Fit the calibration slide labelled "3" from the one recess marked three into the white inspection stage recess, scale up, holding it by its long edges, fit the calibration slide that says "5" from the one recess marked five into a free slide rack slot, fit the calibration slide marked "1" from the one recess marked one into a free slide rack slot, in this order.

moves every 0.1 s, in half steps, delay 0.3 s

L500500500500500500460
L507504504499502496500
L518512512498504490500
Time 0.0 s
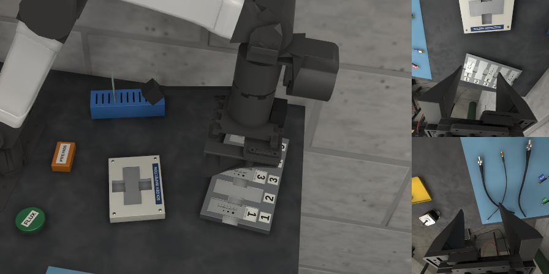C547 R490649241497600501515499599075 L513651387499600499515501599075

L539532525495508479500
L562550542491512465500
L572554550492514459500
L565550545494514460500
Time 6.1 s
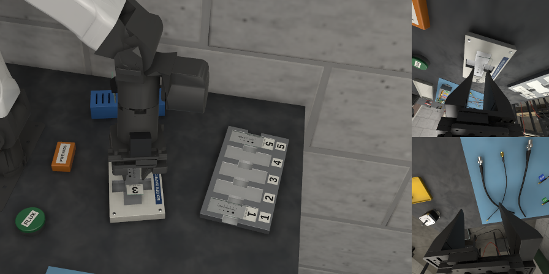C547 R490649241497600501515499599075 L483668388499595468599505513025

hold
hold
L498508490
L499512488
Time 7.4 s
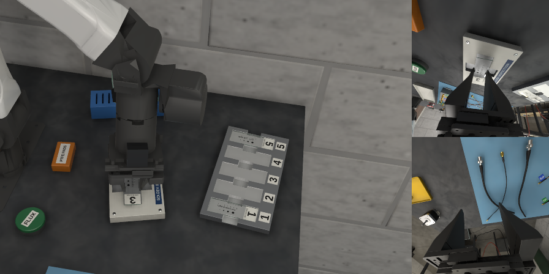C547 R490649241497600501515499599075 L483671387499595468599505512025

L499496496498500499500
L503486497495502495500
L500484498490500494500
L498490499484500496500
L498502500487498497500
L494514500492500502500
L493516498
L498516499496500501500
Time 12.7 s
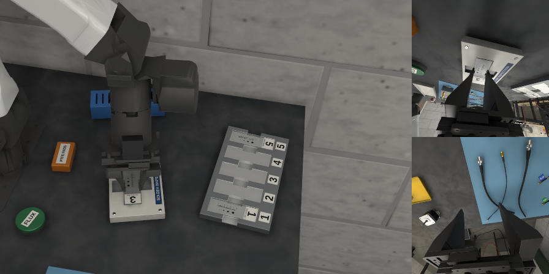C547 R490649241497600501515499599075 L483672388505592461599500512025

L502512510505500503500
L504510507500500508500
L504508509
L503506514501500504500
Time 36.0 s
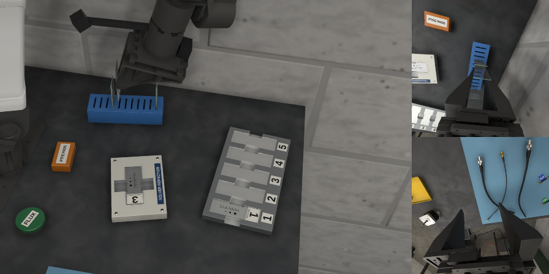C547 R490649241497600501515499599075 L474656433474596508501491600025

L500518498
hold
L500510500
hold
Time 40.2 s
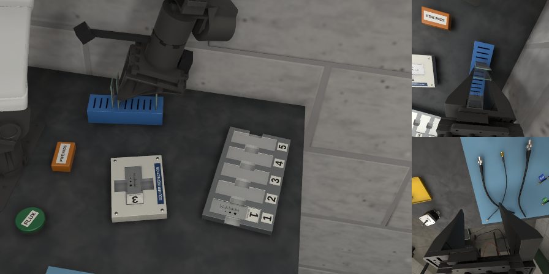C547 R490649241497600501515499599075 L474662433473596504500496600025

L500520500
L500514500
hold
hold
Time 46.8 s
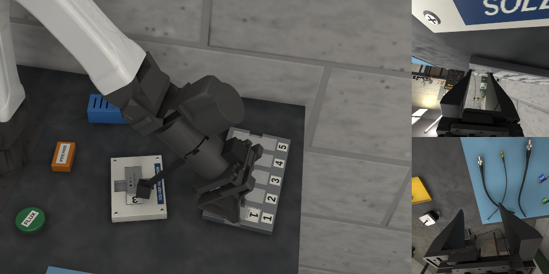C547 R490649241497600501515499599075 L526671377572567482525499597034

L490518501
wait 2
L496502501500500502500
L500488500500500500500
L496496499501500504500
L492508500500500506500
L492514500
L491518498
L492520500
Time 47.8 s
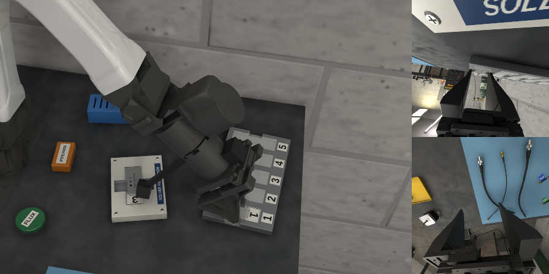C547 R490649241497600501515499599075 L526671377572567482525499597034

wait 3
L488520501500500506497
L488520501500500506496
hold
L487520499500502508497
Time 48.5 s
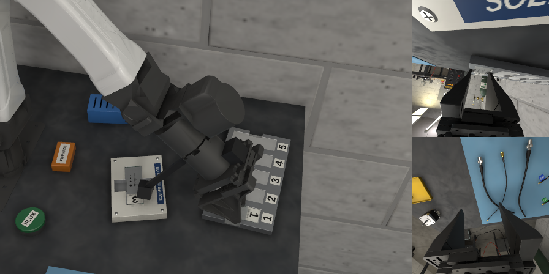C547 R490649241497600501515499599075 L526671377572567482525499597034

hold
L487520499500502508497
hold
hold
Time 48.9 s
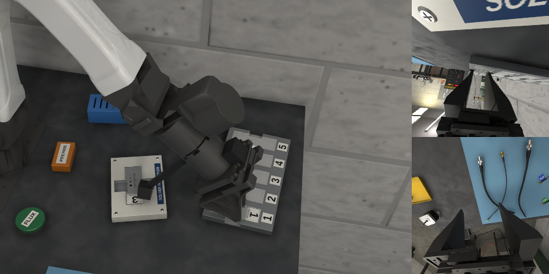C547 R490649241497600501515499599075 L526671377572567482525499597027

hold
hold
L493502498499500504496
L497486497500500500509
L497470505503500503500
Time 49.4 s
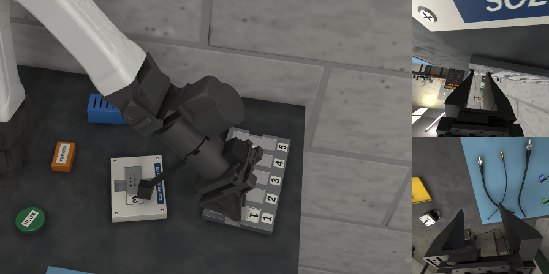C547 R490649241497600501515499599075 L526671377572566482525499597025

L493458512507498511500
L479450524514498530509
L467450539519496549509
L454454561524496568509
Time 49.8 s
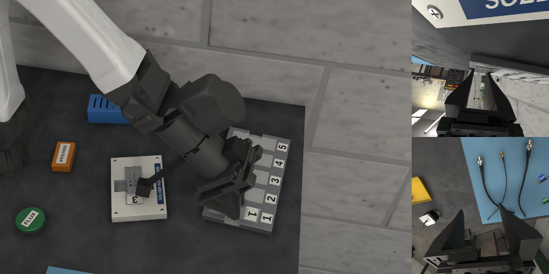C547 R490649241497600501515499599075 L525669378570570483525498597025

L446470580525496582509
L443496591523498589509
L449512591518500586509
L463522575511500569509
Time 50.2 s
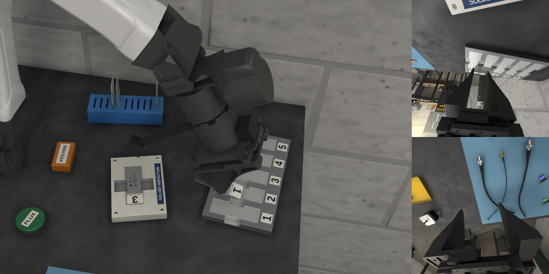C547 R490649241497600501515499599075 L517661387537593495524495597026

L478524553506500548509
L487524530503500526509
L494524518503500512509
L498516509503502505509
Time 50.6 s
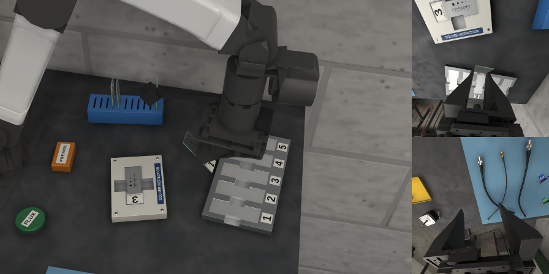C547 R490649241497600501515499599075 L510664401493600503525499597026

L498512507501502504509
L498510507501500504509
L497508505500500502509
L497508505500500502509
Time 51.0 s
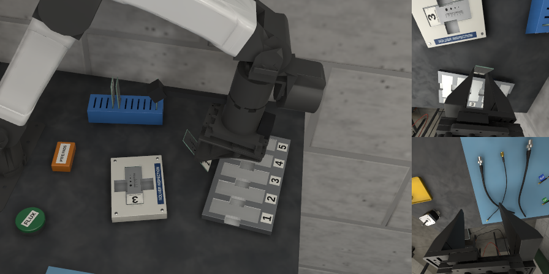C547 R490649241497600501515499599075 L509666402489599504525499597026

L497508505501500504509
L497508505501500504509
L499508504500502502509
L499506504500502502509
L499506504500500502509
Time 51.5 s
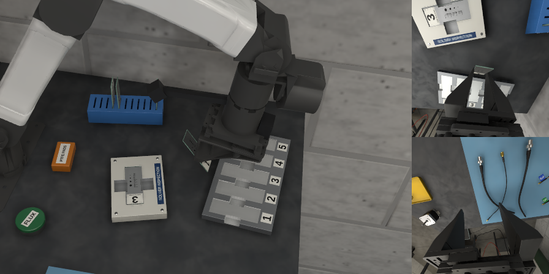C547 R490649241497600501515499599075 L509667402488599504525499597026

L499506504500500502509
L499506504502500501509
L507508504502500500509
L517510504501500498509
L525514500501502498509
L527512499501502498509
L526506497502500500509
L524500496502500500509
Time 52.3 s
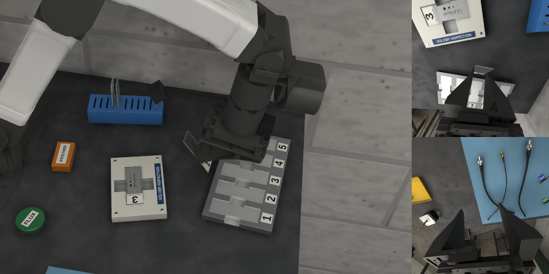C547 R490649241497600501515499599075 L510668402489599504526499597026

L525496494500500500509
L531494492501500498509
L539494490500500494509
L543494489500500492509
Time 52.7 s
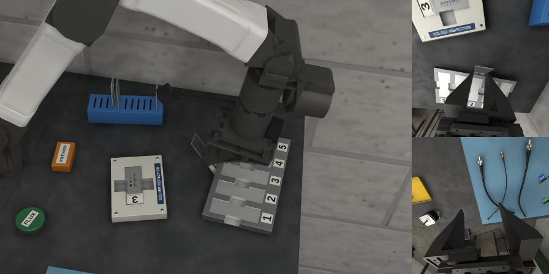C547 R490649241497600501515499599075 L513668402487599504526500597026

L543496489500500492509
L539498490
L531502492500500492509
hold
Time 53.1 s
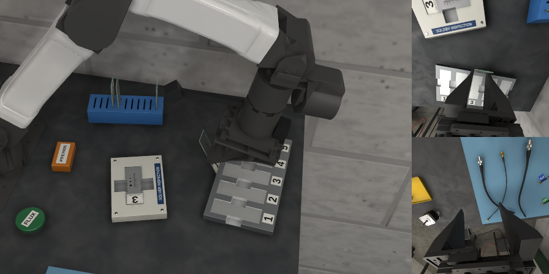C547 R490649241497600501515499599075 L516666401485599504526500597026

L523506492498500492509
L521506493
hold
hold
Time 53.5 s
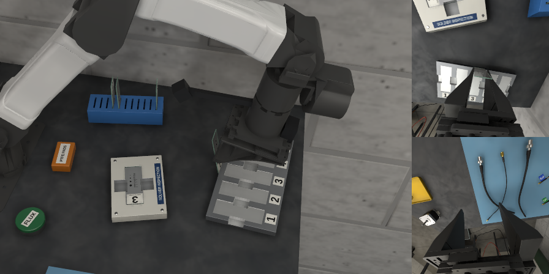C547 R490649241497600501515499599075 L517665400485599504526500597026

hold
L509500494498498492500
L499498496
L493500496498498490500
L493502496497498488500
L497502497
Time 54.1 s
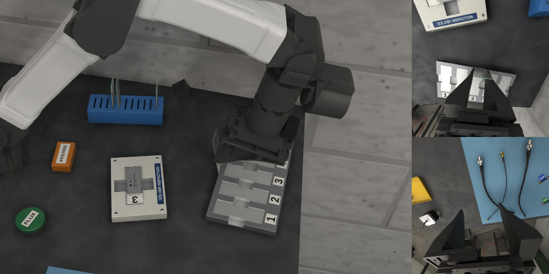C547 R490649241497600501515499599075 L517666401486599504525500597026

L501502496
hold
hold
hold
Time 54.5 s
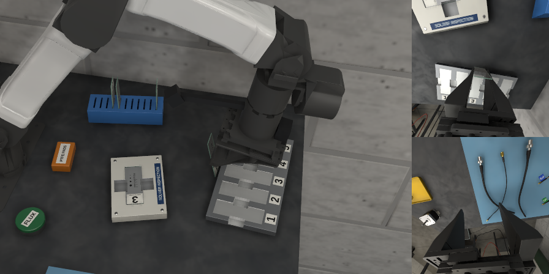C547 R490649241497600501515499599075 L516668400490599504525499597026

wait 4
L507494496498498499500
L513492493
L520490489
L524496490
L524502490
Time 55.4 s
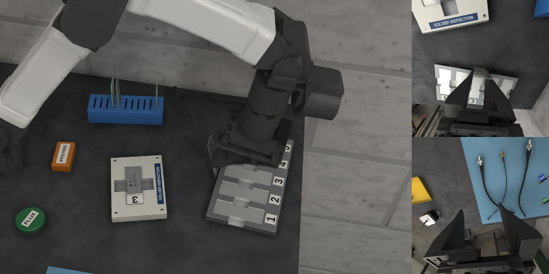C547 R490649241497600501515499599075 L516667400490599503525500597026

L526502489
L526500489
L524502490499500494500
hold
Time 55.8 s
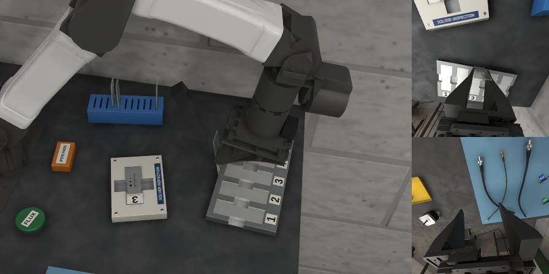C547 R490649241497600501515499599075 L518666400487599503525500597026

hold
hold
hold
hold
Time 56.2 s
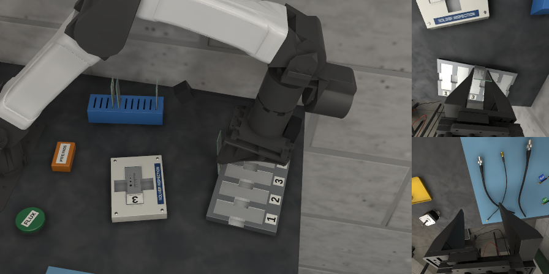C547 R490649241497600501515499599075 L518665400487599503525500597026

L505492495499500496506
L489478499500500498500
L474462511500498498500
L459450525502496500500
L437440543504492501500
L416440560507488502500
L399450573509484504500
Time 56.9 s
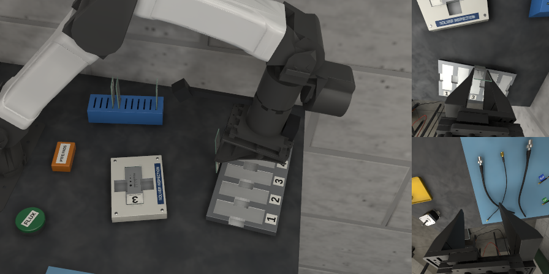C547 R490649241497600501515499599075 L516662401486599504524500597025

L394464579510484506500
L394484585508484506500
L398498586508484506500
L408512583508484506500
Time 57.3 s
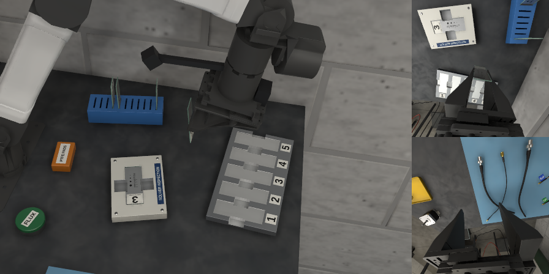C547 R490649241497600501515499599075 L501653412484598506516496599025

L420518574508486506500
L440518557505488505500
L462512537
L480506519502496500500
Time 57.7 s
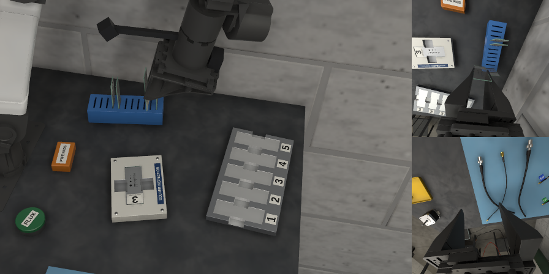C547 R490649241497600501515499599075 L483653427478597509505492600025

L490502509
hold
hold
hold
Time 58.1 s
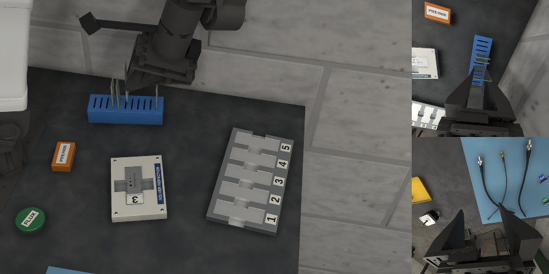C547 R490649241497600501515499599075 L477656433475597508501491600025

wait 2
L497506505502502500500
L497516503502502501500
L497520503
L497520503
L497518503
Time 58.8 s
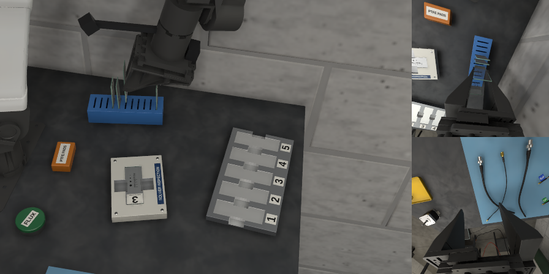C547 R490649241497600501515499599075 L477657433475597509501491600025

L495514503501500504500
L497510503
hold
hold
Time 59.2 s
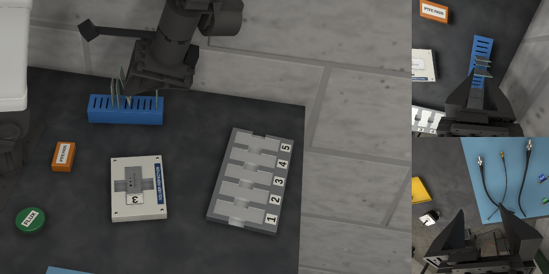C547 R490649241497600501515499599075 L477659433476597509501491600025

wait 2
L499498502
L499492502503500503500
L499492502502500510500
L501492504504498516500
L503496503503498520500
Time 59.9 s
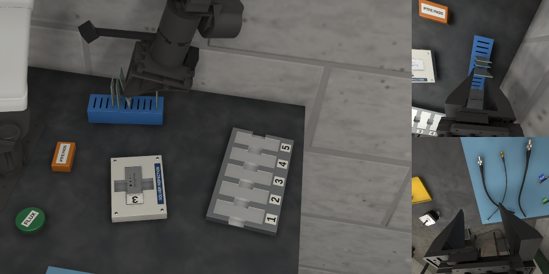C547 R490649241497600501515499599075 L476660433475596509501491600025

L502498501503498520500
L502502500502500518500
L500504500502500514500
L498508500
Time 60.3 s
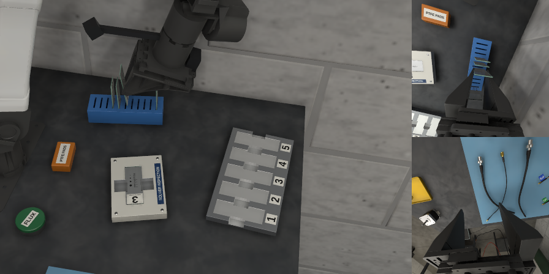C547 R490649241497600501515499599075 L476659433466594509501490600025

L498510500501500506500
L498510499
hold
hold
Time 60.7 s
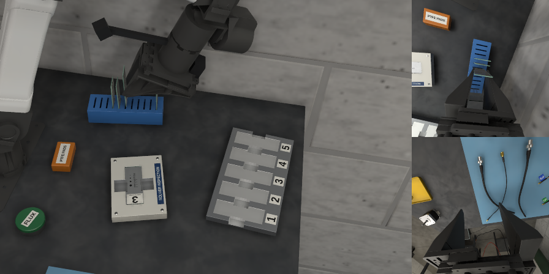C547 R490649241497600501515499599075 L476660433460591509501490600025

L498506500
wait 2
L498504499504500501500
L499502496506500499500
L500502492504500499500
L499502490501498498500
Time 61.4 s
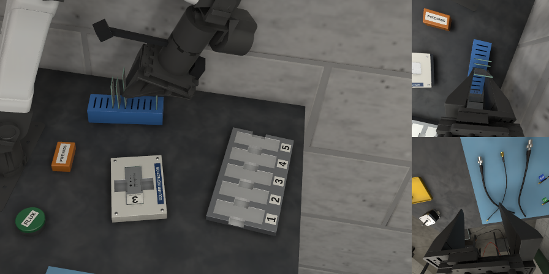C547 R490649241497600501515499599075 L476660433460591510501490600025

L499502488
L499502490
L499506494498500500500
L496508501499500502500
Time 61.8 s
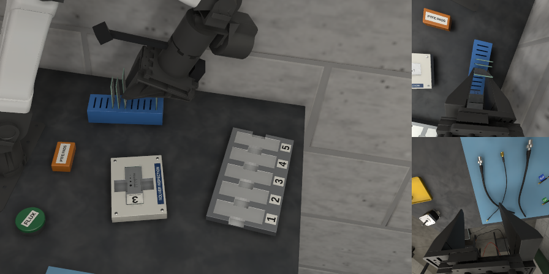C547 R490649241497600501515499599075 L476661432459591511501489599025

L496508501
L498508499497502503500
hold
hold
L498508499
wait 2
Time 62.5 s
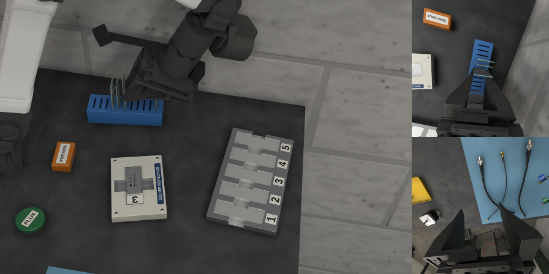C547 R490649241497600501515499599075 L476661432459591511501489599025

L502508500496500501500
L504510501492500500500
L505510503489502499500
L505510505487502497500
L501516504489500499500
L499522502492500500500
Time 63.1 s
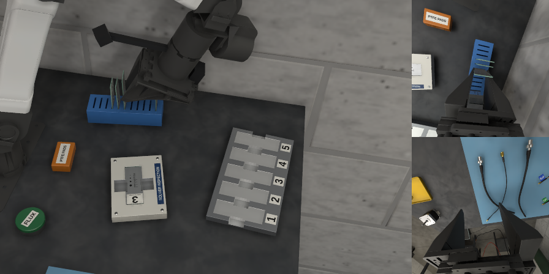C547 R490649241497600501515499599075 L476662432459591509502491600025

L498526500494500501500
L498526499
L498524499
L498520500
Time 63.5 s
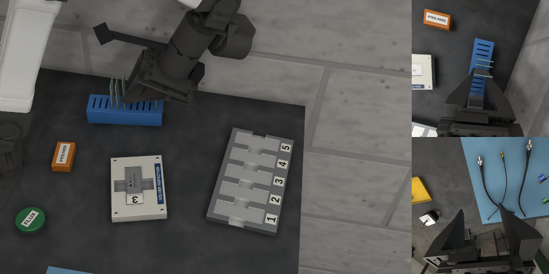C547 R490649241497600501515499599075 L476664433460591505502496600025

hold
hold
hold
hold
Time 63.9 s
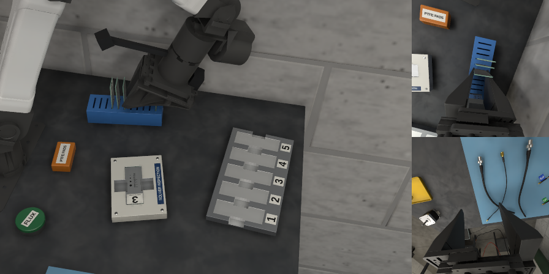C547 R490649241497600501515499599075 L476666433459591504502496600025

hold
L498508499498500500515
hold
hold
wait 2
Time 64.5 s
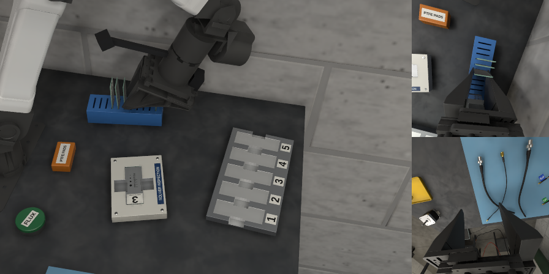C547 R490649241497600501515499599075 L476666433459591504502496600040

hold
L502496500498500499500
L504482501499500494500
L504462501498500492500
L507444502501500487500
L507428502502500485500
L505422503502500483500
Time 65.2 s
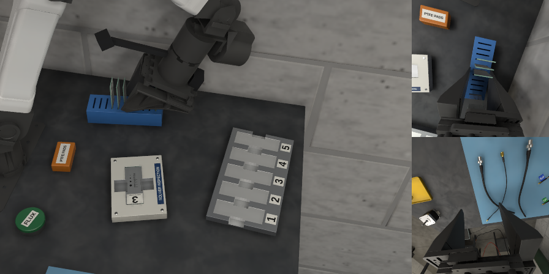C547 R490649241497600501515499599075 L475665432459591504502497600040

L500434502502500485500
L500452502
L500472500500500494500
hold
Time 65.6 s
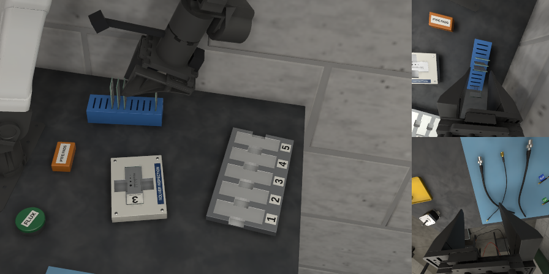C547 R490649241497600501515499599075 L476654433466594505502496600040

L500488502
hold
L500488500501500496500
L498484492502500493500
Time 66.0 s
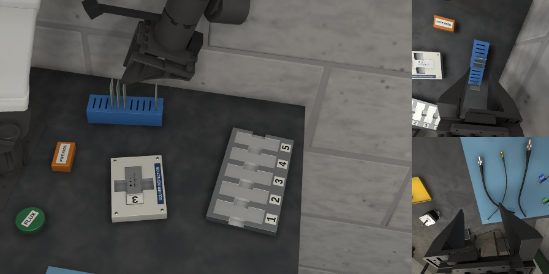C547 R490649241497600501515499599075 L476650433469595506502495600040

L496478484505500488500
L494464475510500481500
L492454469515500478500
L493456473515500478500
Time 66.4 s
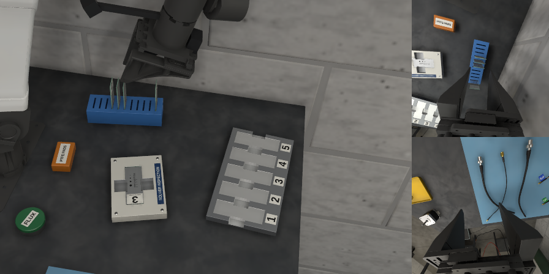C547 R490649241497600501515499599075 L476648432472596507501493600040

L493468481510500483500
L493482489
L495492495503500497500
hold
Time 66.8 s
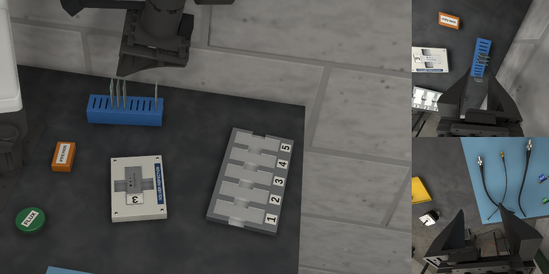C547 R490649241497600501515499599075 L476641427485598514500486599040

hold
hold
hold
hold
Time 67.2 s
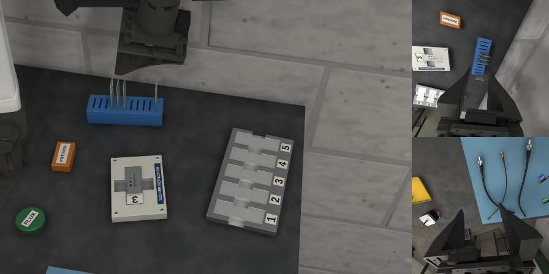C547 R490649241497600501515499599075 L476640427486598515500485599040

hold
hold
hold
hold
